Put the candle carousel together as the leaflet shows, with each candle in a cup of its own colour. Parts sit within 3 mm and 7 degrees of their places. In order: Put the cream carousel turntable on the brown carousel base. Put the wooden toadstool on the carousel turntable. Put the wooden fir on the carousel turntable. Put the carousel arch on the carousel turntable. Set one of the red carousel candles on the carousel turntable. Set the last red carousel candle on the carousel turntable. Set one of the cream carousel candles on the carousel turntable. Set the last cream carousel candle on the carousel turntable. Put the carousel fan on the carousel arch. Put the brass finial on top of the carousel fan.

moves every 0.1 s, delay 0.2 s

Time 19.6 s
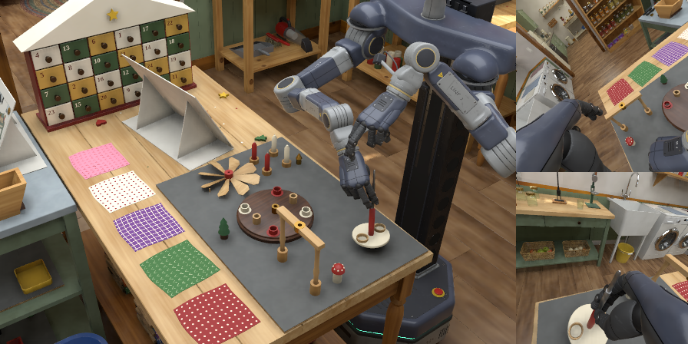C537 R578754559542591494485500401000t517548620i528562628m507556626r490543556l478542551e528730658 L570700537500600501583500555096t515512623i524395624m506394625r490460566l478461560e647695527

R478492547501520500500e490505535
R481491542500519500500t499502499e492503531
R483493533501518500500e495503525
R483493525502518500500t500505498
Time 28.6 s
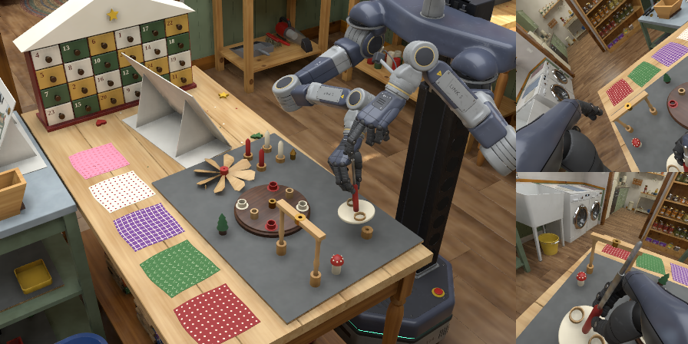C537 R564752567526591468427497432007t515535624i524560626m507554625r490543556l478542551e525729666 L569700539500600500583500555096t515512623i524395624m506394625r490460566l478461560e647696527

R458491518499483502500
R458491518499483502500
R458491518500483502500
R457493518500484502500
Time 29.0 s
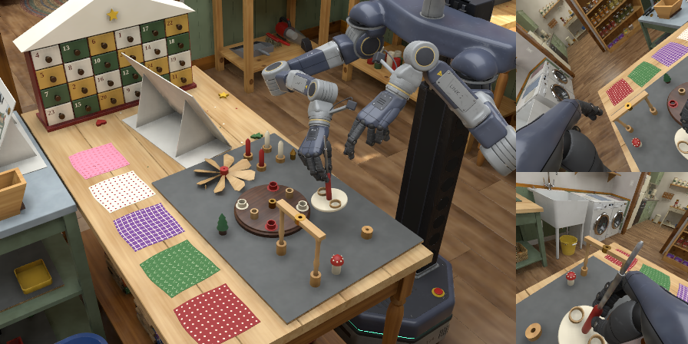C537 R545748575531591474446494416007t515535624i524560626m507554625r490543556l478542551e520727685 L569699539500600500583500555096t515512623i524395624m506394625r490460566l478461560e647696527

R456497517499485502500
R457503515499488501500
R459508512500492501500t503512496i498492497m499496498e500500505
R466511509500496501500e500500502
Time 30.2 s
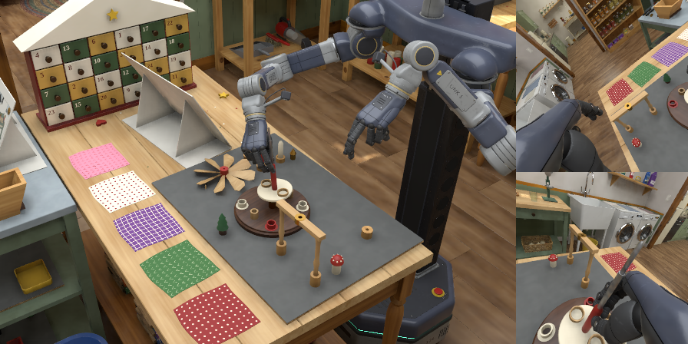C537 R512751586534592483473492404005t515536624i524560625m506552624r490543556l478542551e519727693 L569699539500600500583500555096t515512623i524395624m506394625r490460566l478461560e647696527

R492505501
R495505501
R499505501500501501500
R503506501500501503500
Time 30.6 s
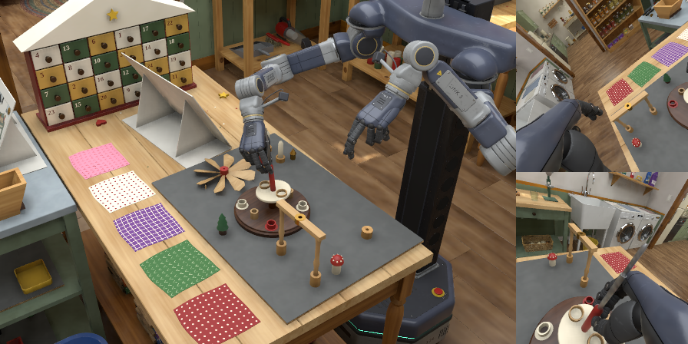C537 R510753586535592483473492404005t515536624i524560625m506552624r490543556l478542551e520728693 L569700539500600500583500555096t515512623i524395624m506394625r490460566l478461560e647696527

R505506502500501504500
R506507502500502504500
R507508501500502505500
R505507501500502504500
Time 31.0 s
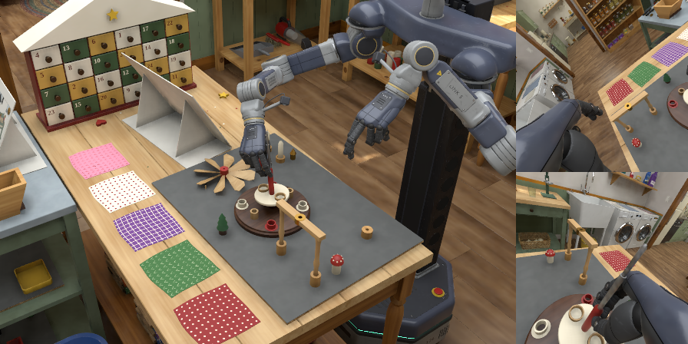C537 R511756587530594483472491404005t515536624i524560625m506552624r490543556l478542551e521730694 L569699539500600500583500555096t515512623i524395624m506394625r490460566l478461560e647696527

R503505501
R502503501
hold
Rt502512496i498489496m500500501
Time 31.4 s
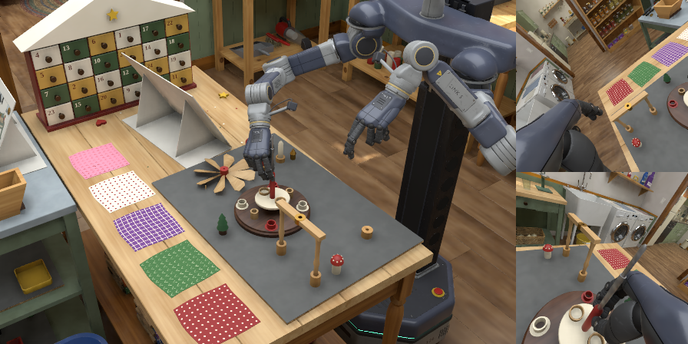C537 R512759586526595482470490405005t515536624i524560625m506552624r490543556l478542551e521731695 L569699539500600500583500555096t515512623i524395624m506394625r490460566l478461560e647696527

hold
hold
R501500500500500501500t501509497i498492497 L498515497501495501500t500496501i500507501m500504500e510502500
Rt500503499i499497499 L494533493501490502500t500488501i500515501m500512500e514508500
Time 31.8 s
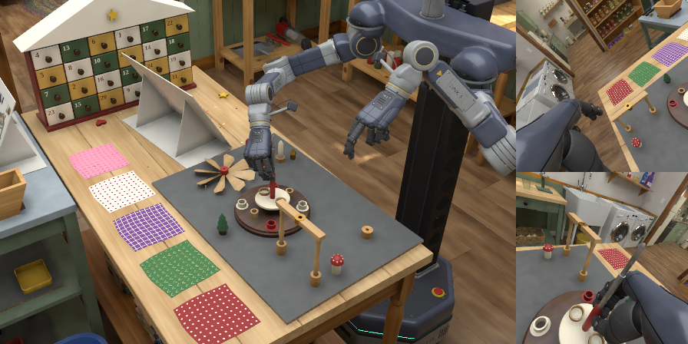C537 R512759586526595482470490405005t515536624i525560625m506552625r490543556l478542551e521731695 L569700539500600500583500555096t515512623i524395624m506394625r490460566l478461560e647696527

Rt500499500i500501500m500501500e500499500 L493543490502487503500t500489501i500514501m500512500e509519500
Rt500498500i500502500m500502500 L492548489502485503500t500487500i500511500m500512500e503526501
Rt500497500i500503500m500504500 L491551488502484503500t500488500i500511500m500512500e500528502
R500497502t500496500i500504500m500505500 L490551489502484504500t500487500i500510500m500512500e500529503
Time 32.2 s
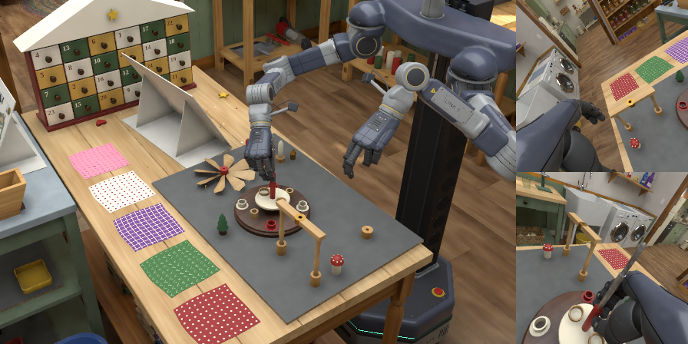C537 R512759586525595482471490405008t515534624i525562625m506553625r490543556l478542551e521731695 L565718534496600503571501570077t515500624i524410626m506406625r490460566l478461559e652703528

R497484504t500487500i500511500m500517500r500498504l501498503 L491550489502484504500t500493500i500504500m500510500e499530504
R493471506t500483501i499515500m500521501r500499504l500499503 L492549489501484504500t500495500i500503500m500505500e496531506
R489466506501502501500i499512500m500518501r500498507l500499504 L492550489501484503500t500498500m500501500e492537509
R484468505502504502500i499506500m501510500r500500504l500499502 L491551489502484503500t500491499i500506499m500503499r500500498l501500499e492534510
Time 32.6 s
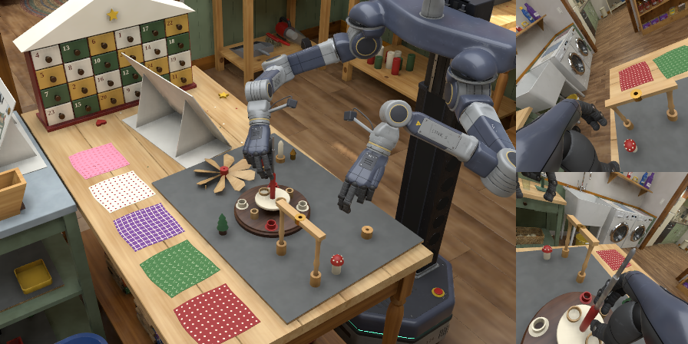C537 R511752587525595482470490405031t515524624i525572625m506568625r490541558l478541553e520728696 L561741529490599505552501586055t515489624i524418626m506419625r490460566l478461560e652716530

R473479505505508504500l501498504 L491551490502485503500t500498500i500501500m500502500r500500499l501500500e494529510
R463491507507512507500r500500502 L493548490501487503500t500492499i500504499m500506499r500500498l500500499e494525510
R458497508508514508500r500500502l501499503 L495540494501491502500t500503500i500498500m500499500r500500501l500500501e497521509
R457498508508514508500r500500502 L498530498500495501500e499515507
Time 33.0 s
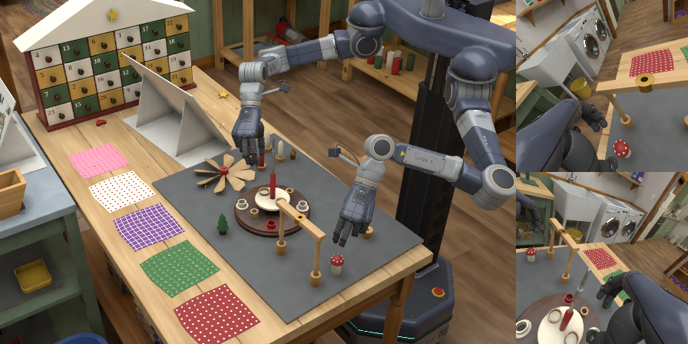C537 R498743590517598487460494409047t515516625i524578625m507578625r490541563l478539557e516718694 L556764524485599505531500595047t515483624i524422625m506422625r490460565l479461559e649730534

R458498508508513508500r500500502l500500502 L500516500
R461501507507513508500 L501505500
R473511505505509506500r500499501e499493492
R486518503503505503500
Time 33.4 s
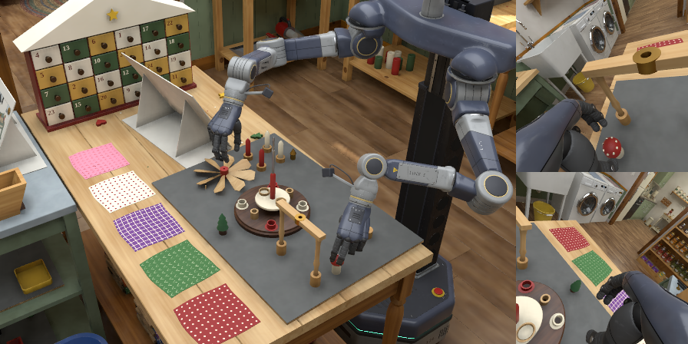C537 R479743594504600496442499419047t515516625i524578625m507578625r490541565l478539560e515710690 L555772523483599505527500596051t515486624i524421625m506420625r490460566l479461560e649734536

R494513502
hold
hold
hold
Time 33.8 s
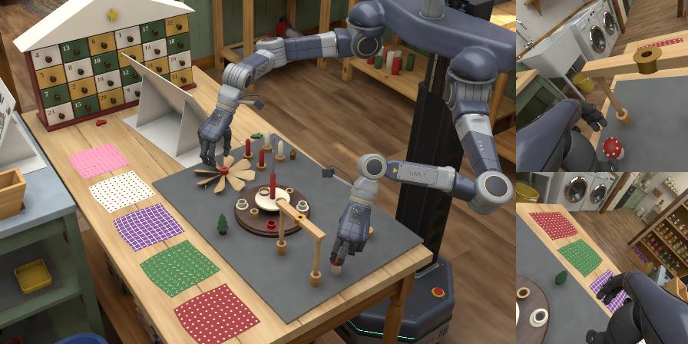C537 R475749595501600499438500421047t515516625i524578625m507578625r490540566l478539560e515711689 L555772523484599505527500596051t515486624i524421625m506420625r490460566l479461560e649734536

L501499501
hold
L501498501
hold
L501499501
hold
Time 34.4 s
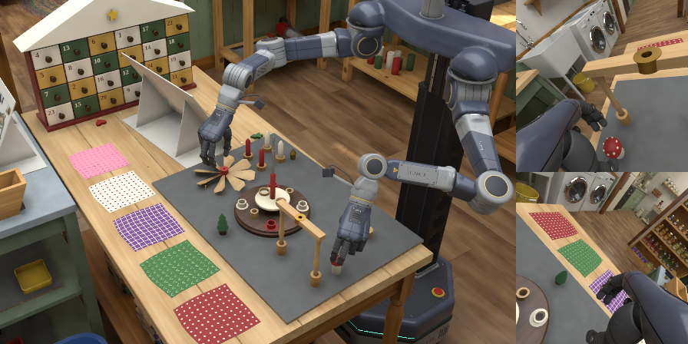C537 R475749594501600499438500421047t515516625i524578625m507578625r490540566l478539560e515711690 L556772523484599505527500596051t515486624i524421625m506420625r490460566l479461560e649734536

hold
L501512501t500495500i500505500m500504500
L501524501
L502527501500500501500m500504500
L501524501t500496500i500505500m500504500e503508505
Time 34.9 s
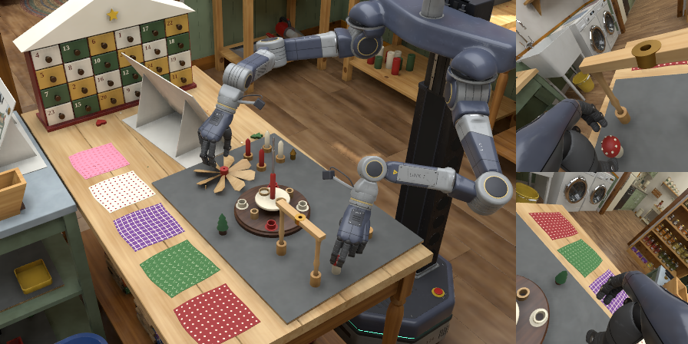C537 R475749595501600499438500421047t515516625i524578625m507578625r490540566l478539560e515711690 L556777523484599505527500596045t515483624i524424625m506423625r490460566l479461560e650737538

L501514501m500504500e500503502
Lt500497500i500504500m500504500
Lt500497500i500504500m501504500
Lt500497500i500504500m501504500
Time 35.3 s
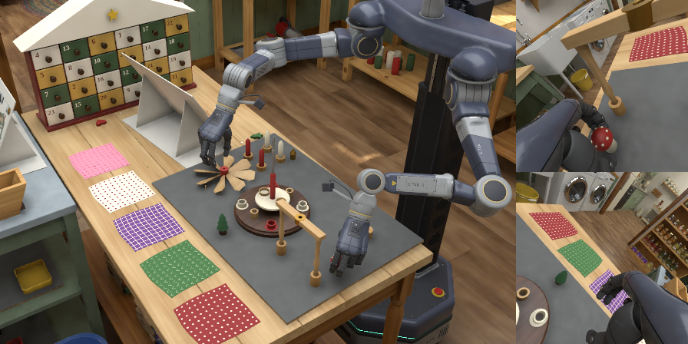C537 R475749594501600499438500421047t515516625i524578625m507578625r490540566l478539560e515711690 L556784523483598505527500596036t515479624i524429625m506427625r490460566l479461560e651739539

Lt500497500i500504500m500504500
L500499501500501500500t500497500i500504500m500504500
Lt499497500i500504500m500504500
L501500500500500500500t499497500i500504500m500504500
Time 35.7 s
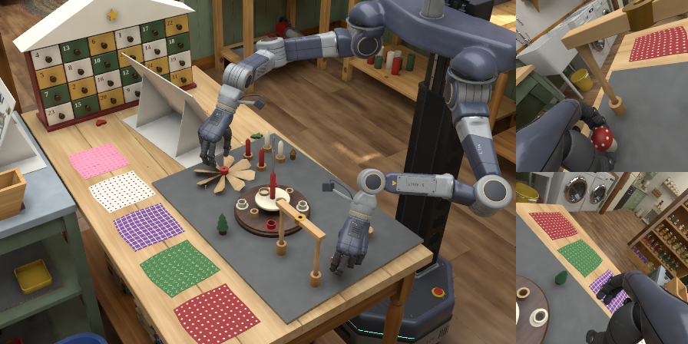C537 R475749594501600499438500421047t515516625i524578625m507578625r490540566l478539560e515711690 L556784523483598505528500596028t516476624i524434625m506432625r490460566l479461560e651739539

Lt500497500i500504500m500504500
L500497502t500496500i500504500m500504500
L495487508i500504500m500504500
L489478516t500499500i500501500m500504500
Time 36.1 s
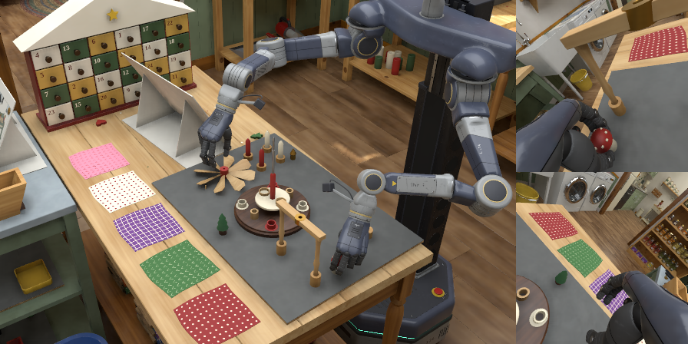C537 R475749594501600499438500421047t515516625i524578625m507578625r490540566l478539560e515711690 L556784523483598505527500596021t515473624i524438625m506436625r490460566l479461560e651739539

L481476528500502500500t500501500i500499500m500504500e474491494
L475477537500505500500t501495499i499503499m500501499r500500499l500500499e468490495
L474479541500511500500t501489497i499506498m500502498r500500497l500500497e469490498
L474481542500516500500t501486496i499507498m500503498l501500497e472490499
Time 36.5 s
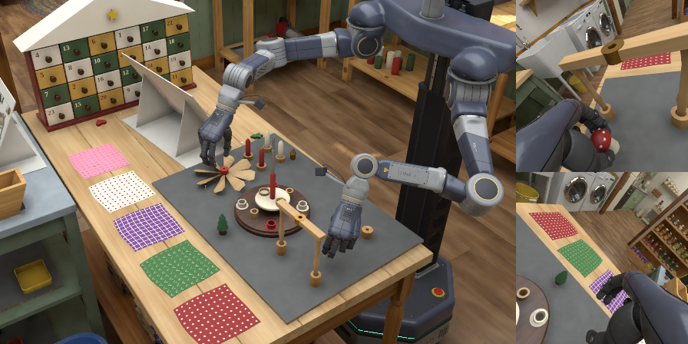C537 R475749594501600499438500421047t515516625i524578625m507578625r490540566l478539560e515711690 L548774535483598506531500595019t515473624i524439625m506440625r490460566l479461560e641736537

L475482542500517500500r500500497e473490499
L475481542500518500500t501491498i499505498r500500497l501499497e471489501
L475482542500518500500e471489503
L474486542500516500500r500500497e470490505
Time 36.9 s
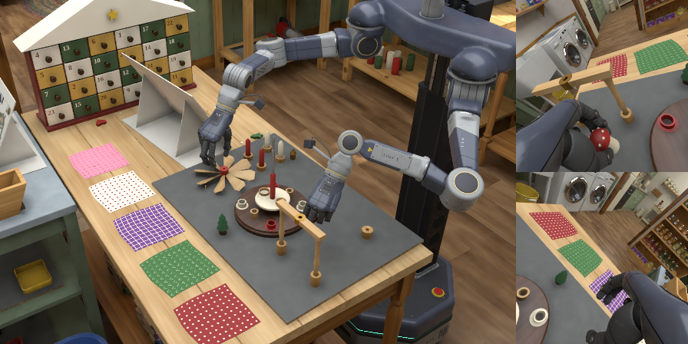C537 R475749595501600499438500421047t515516625i524578625m507578625r490540566l478539560e515711690 L536766554485598509554500584016t515470624i524439625m507440624r490460563l479461556e628731537

R501500501 L473494542500513501500r500500497l500500498e468494510
L473502541500510501500e468498514
L478508533500506500500t501490498i499506499r500499497l500500498e473500514
L484510523e480502512
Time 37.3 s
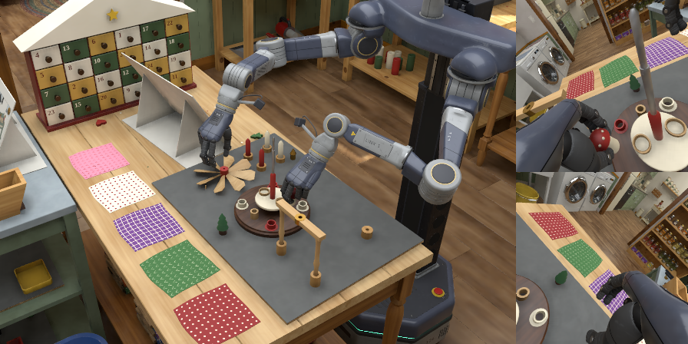C537 R475749595501600499438500421047t515516625i524578625m507578625r490540566l478539560e515711690 L524763572488599512570500571016t515470624i524439625m507440624r490460559l479460553e614728542

L492506512t501489497l500499498
L499502504i499507498m499504498r500499499
hold
Lr499499499l500499499
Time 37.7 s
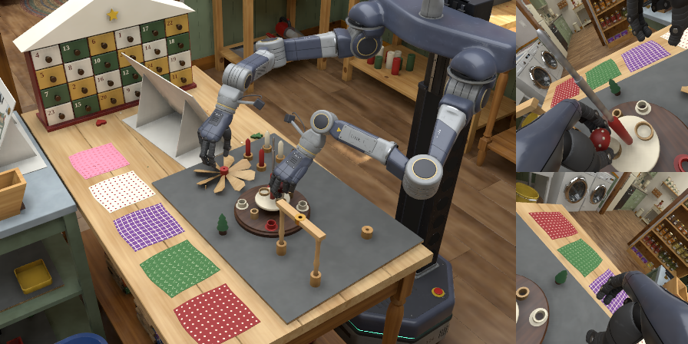C537 R474749595501600499438500421047t515516625i524578625m507578625r490540566l478539560e515711690 L520766579488599512572500570016t515470624i524439626m507439625r490459557l478459551e608729545

hold
Lt501489497r499499499
L501500500499500500500t501488497i498508498r500499499
L501500500496500499500
L501500500493500498500r500499500
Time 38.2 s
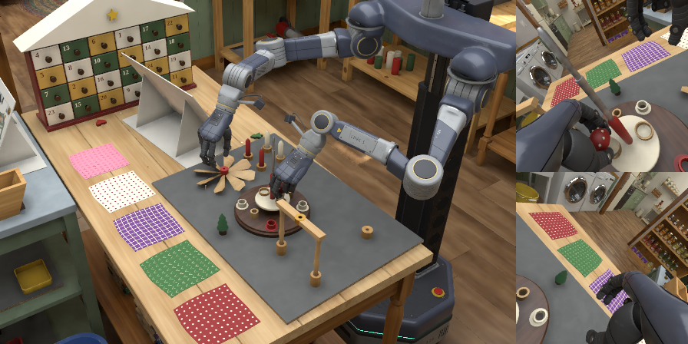C537 R475749595501600499438500421047t515516625i524578625m507578625r490540566l478539560e515711690 L520767579488599512572500570016t515470624i524440625m506440624r490458556l478458551e609729545

L500500501492500497500
L500501501493500497500
L501502501494500498500
L501504500496500499500
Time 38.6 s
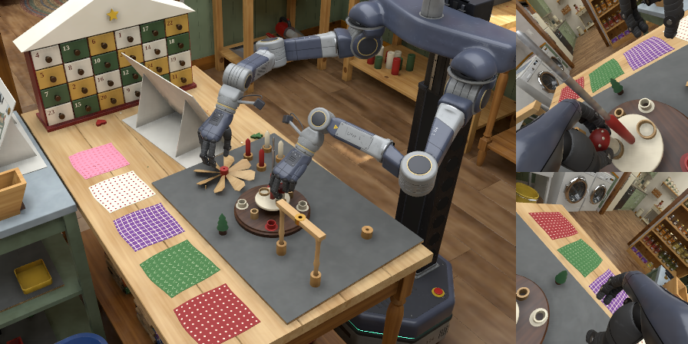C537 R475749595501600499438500421047t515516625i524578625m507578625r490540566l478539560e515711690 L520767579492600501572505569016t514470624i524440626m506440624r490457556l478458550e604727547

L501507500498500499500
L501507500
hold
hold
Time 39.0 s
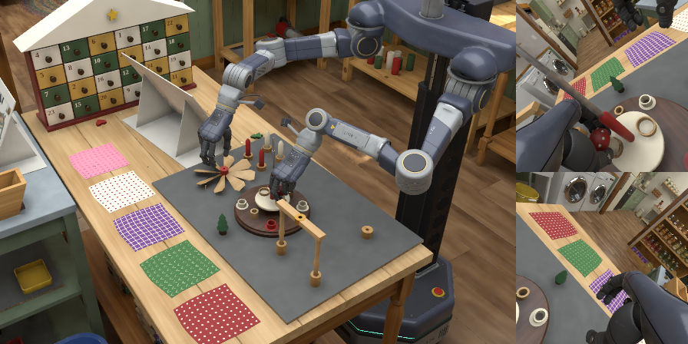C537 R475749595501600499438500421047t515516625i524578625m507578625r490540566l478539560e515711690 L520770578494600497572507569016t514470624i524440626m506440624r490457556l478458550e603727548

hold
hold
Lt501494499i499504499m500502500
Lt500501500i500501500m500501500
